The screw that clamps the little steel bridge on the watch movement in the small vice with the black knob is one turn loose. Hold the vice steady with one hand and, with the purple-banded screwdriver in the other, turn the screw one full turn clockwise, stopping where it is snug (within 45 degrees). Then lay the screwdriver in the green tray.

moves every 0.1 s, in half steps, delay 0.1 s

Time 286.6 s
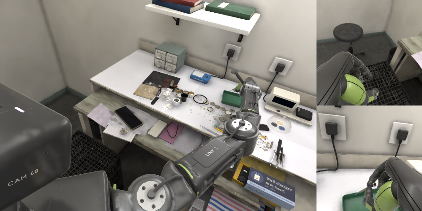C542 R613640449489579560578469555000t518538606i519552608m507545563r489543556l478542551e565604339 L407665370539578550584493446013t515473624i516433625m506457574r490460566l479461560e337629314

hold
R495494497
hold
hold
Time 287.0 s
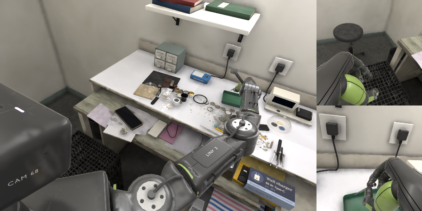C542 R612640450489579560578469555000t518538606i519552608m507545563r489543556l478542551e565604339 L408665370539578550584493446013t515473624i516433625m506457574r490460566l479461560e337629314

Rt500504498i501495497
R499504496
R499516494t500503499i501496498l501499501
R499524494m500500501r500500501
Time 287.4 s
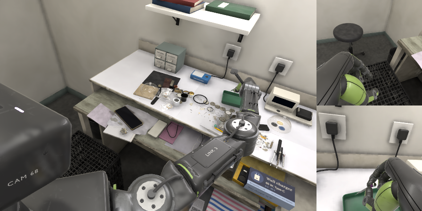C542 R612642449489579560578469555000t517538606i519552608m507545563r489543556l478542551e565605339 L407665370539578550584493446013t515473624i516433625m506457574r490460566l479461560e337629314

R499526494498500500500
R500524492498500498500m500500502r500499501l500500501
R504520487r500499501
R509516482498502498500t500503499i500497498
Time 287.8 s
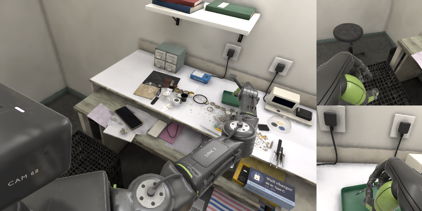C542 R613648448490580559577469555000t517537606i519552608m507545565r490542557l478541552e565607339 L408665370539578549584493446013t515473624i516433625m506457574r490460566l479461560e337629314

R513514481495502497500m500500501r500500501
R513512483493502493500e498492502
R513512483490504492500e497492505
R511512485490506492500
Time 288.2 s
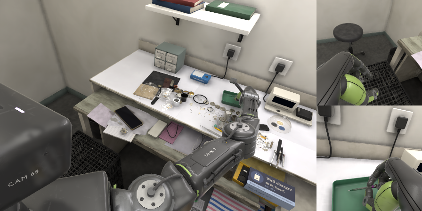C542 R616651445493583556577469555000t517537606i519552608m507544565r490542558l478541552e565607338 L408665370539578550584493446013t515473624i516433625m506457574r490460566l479461560e337629314

R513516485488506492500t501503498l501499501
R512516487488504490500
R510518490488504490500
R511516492486506491500
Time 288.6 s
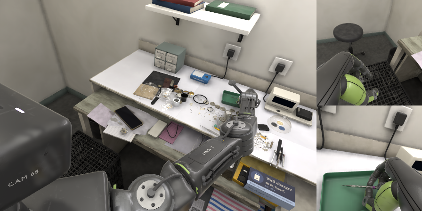C542 R620655443501587549577469555000t518537606i519552608m507544565r490542558l478541553e564607340 L407665370539578550584493446013t515473624i516433625m506457574r490460566l479461560e337629314

R511514494484506489500
R505508497488504490500 L500498498
hold
hold
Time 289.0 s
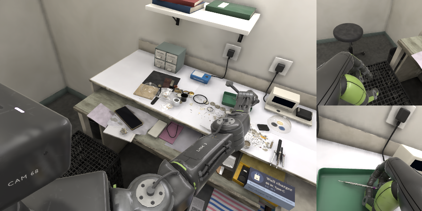C542 R622658442508591540577469556000t518537606i519552608m507545565r490542558l478540553e559609345 L408665370539578549584493446013t515473624i516433625m506457574r490460566l479461560e337629314

hold
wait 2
R497498496
R499500496
R499502496
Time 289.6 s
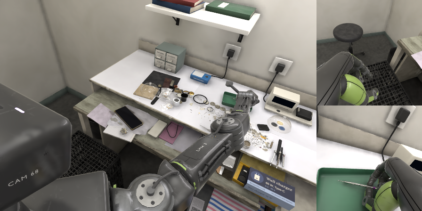C542 R622659442508591540577469555000t518537606i519552608m507545565r490542558l478540553e559609345 L408665370539578550584493445013t515473624i516433625m506457574r490460566l479461560e337629314

R497504496
hold
hold
hold
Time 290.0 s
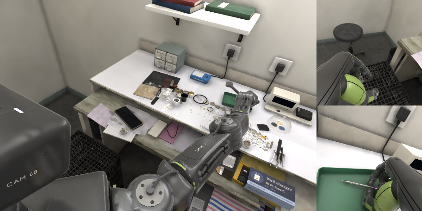C542 R622659442508591540577469555000t518538606i519553608m507545565r490542558l478540553e559610346 L407665370539578550584493446013t515473624i516433625m506457574r490460566l479461560e337629314

R498500502
R499500504t500502500i501497499
Rt500501500i500499500
R498500500t500499500i500501500e483516516
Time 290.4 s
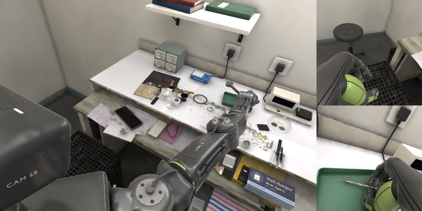C542 R623659442508592540578469555000t518537606i519553608m507545565r490542558l478540553e557612348 L408665370539578550584493446013t515473624i516433625m506457574r490460566l479461560e337629314

Rt500497500i499503499
R500500498t500495500i499505499
R498492498t500493502i499508499m500499503r500500502l500499502e506494501
R498484498t499492503i499506500m500499505r500501503l501498503e513484491
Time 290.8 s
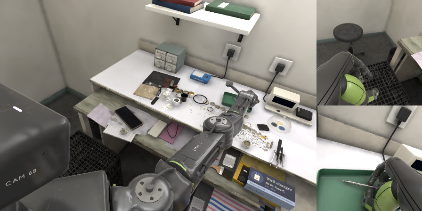C542 R623659443508591540578469555000t518536605i518557608m507544566r490542559l478540553e555613349 L408665370539578550584493446013t515473624i516433625m506457574r490460566l479461560e337629314

R499472496t500493501i500502500m500501504r500501504l501498503e520478488
R499462496t500500499m500500505r500500502l501499503e516474487
R497450496t500504499r500500502e514470487
R497444495
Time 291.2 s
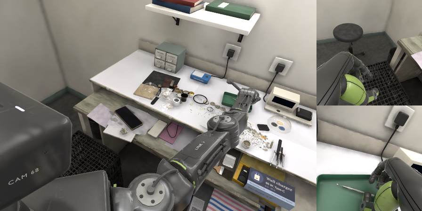C542 R623654443508591540577469555009t518529607i518561608m507544571r490543562l479538557e557609347 L408664370539578550584493446013t515473624i516433625m506457574r490460566l479461560e337629314

R497438495m500500501r500499501l500500501
R497438495r500499501
R497458496l500501501
Rr500499501
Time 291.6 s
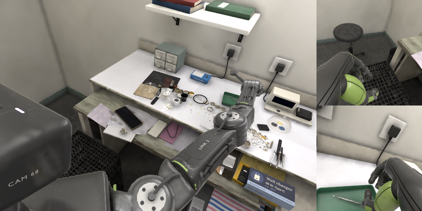C542 R623641443508591540577469555004t517533606i518561608m507544574r490542564l479538559e560601345 L408664370539578550584493446013t515473624i516433625m506457574r490460566l479461560e337629314

Rl500501501
Rr500499501
hold
Rt500497504i498505506
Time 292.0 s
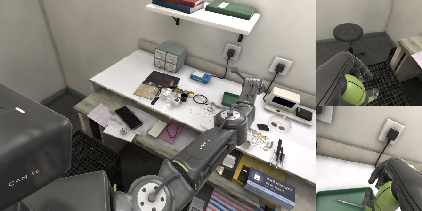C542 R623641443508591540577469555004t517533606i518561608m507544574r490541565l478539560e560601345 L408665370539578549584493446013t515473624i516433625m506457574r490460566l479461560e337629314

Rt501487514i497518516
Rt500471518i496534516
Rt500462511i499533508r500500501
Rt499474503i501524499
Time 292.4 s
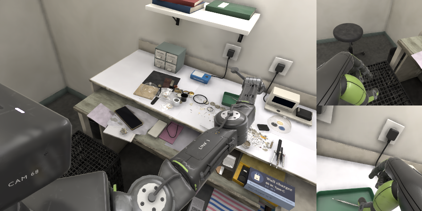C542 R623641443508591540577469555041t518511624i514590626m507544574r490540565l478539560e560601345 L408665370539578550584493445013t515473624i516433625m506457574r490460566l479461560e337629314

Rt497485499
Rt497493499
Ri500501500
hold
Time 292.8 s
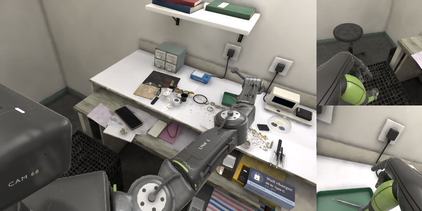C542 R623641443508591540577469555071t515489623i515606623m507544574r490540566l478539560e560601345 L408665370539578550584493446013t515473624i516433625m506457574r490460566l479461560e337629314

hold
R475494489498496500500t500510502i499494502
R452492483496492499500t501517502i500488502
R442490477496490499500t500515501i500488501
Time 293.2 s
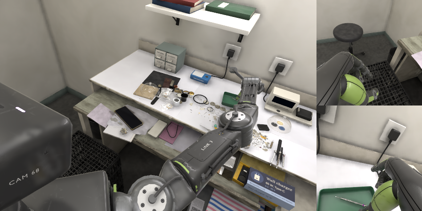C542 R620641442507592539576470557064t515494624i515602625m507544574r490540566l478539560e562600342 L408665370539578549584493446013t515473624i516433625m506457574r490460566l479461560e337629314

R436490476494486501500t500511500i500489500
R417490474492482502500t500511500i500490500
R400488471492478500500t500506500i500488500
R394486468492478500500t500505500i500496500
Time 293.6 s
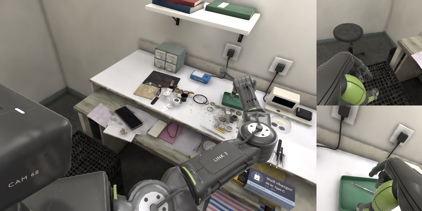C542 R604639437503593535569472567039t515511625i515586626m507544574r490540566l478539560e570598330 L408665370539578550584493446013t515473624i516433625m506457574r490460566l479461560e337629314

R393488466492478502500i500496500
R394490468490476502500i500497500r500500499
R394490468490476500500t500499500i500499500r500499500
R392492469490476500500t500502500i500497500r500500499
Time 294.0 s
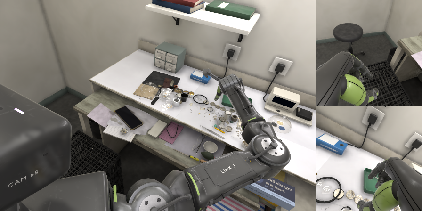C542 R581637431498595530557476578033t515514625i515580626m507544574r490540566l478539560e575601321 L408665370539578550584493445013t515473624i516433625m506457574r490460566l479461560e337629314

R392494469490476500500t500500499i500499500r500500501
R392498469489476498500t500501500r500501500
R392500469489476498500i500501500
R392498469491478498500
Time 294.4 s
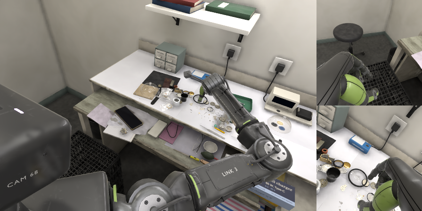C542 R555637424495597522541482589032t515514625i515579626m507544574r490541566l478539560e575602320 L408665370539578550584493446013t515473624i516433625m506457574r490460566l479461560e337629314

R392498469491478498500
R392498469491476498500r500499500e489480518
R392498469491476498500
R394496468491478498500
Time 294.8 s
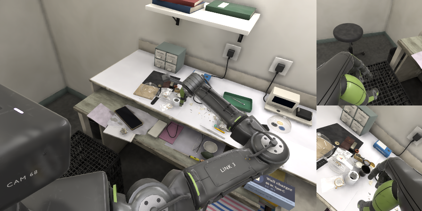C542 R534637418494598516527486595032t515514625i515579626m507544574r490540566l478539560e574599322 L408664370539578550584493446013t515473624i516433625m506457574r490460566l479461560e337629314

R394500468491478496500
R394498470493478495500
R392498469493478495500e470466543
R392498469493478495500e462460546
